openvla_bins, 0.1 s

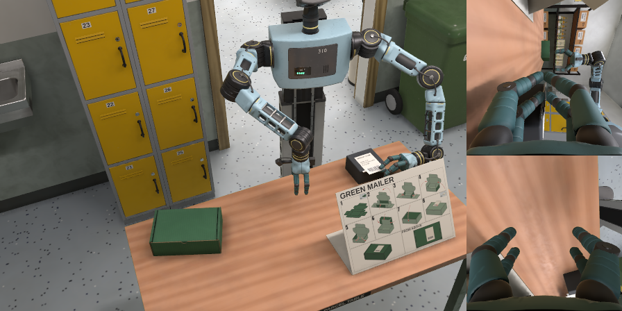R 254 100 1828, 8 71 70, -2 -70 71, 84, tips 19 -50 131, 19 50 131, -19 51 131, -19 -50 132. L 604 64 1908, -93 34 -17, -15 -73 -66, 0, tips 19 5 131, 19 -8 131, -19 -5 131, -19 8 131. Base. Camera 2223, -8 -75 -65

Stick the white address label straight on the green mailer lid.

120 122 132 128 123 126 143 128 129 128 128 127 128 128 127 128 128 130 128 127 122 123 120 130 126 0 128 128 128 128 128 128 128 128 128 128 128 128 128 128 128
